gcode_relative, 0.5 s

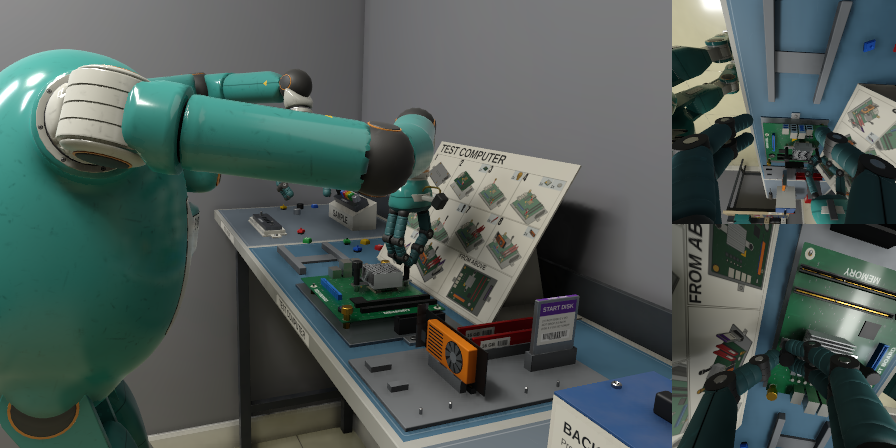R 528 -74 926, 0 0 -100, -95 -30 0, 5, tips 0 -12 145, 12 10 145, -12 11 146. L 408 166 1013, 0 -38 -93, 100 0 0, 68, tips 0 43 145, 12 -42 147, -12 -42 147. Base. Camera 45 -966 1223, 35 91 -23, 94 -35 2

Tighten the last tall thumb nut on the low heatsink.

T1 G91 G1 X0.0 Y-1.4 Z-0.2 A-0.2 B0.1 C-56.0 S0.0
T2 G91 G1 X0.0 Y0.0 Z0.0 A0.0 B0.0 C0.0 S68.2
